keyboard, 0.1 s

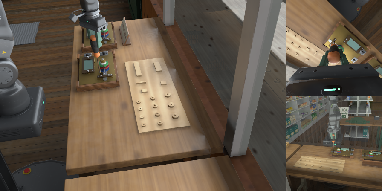R -230 612 1168, 0 100 0, -79 0 62, 31. Base. Camera 815, -3 61 79, 100 4 0

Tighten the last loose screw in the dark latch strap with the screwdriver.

> a1 q12 x31
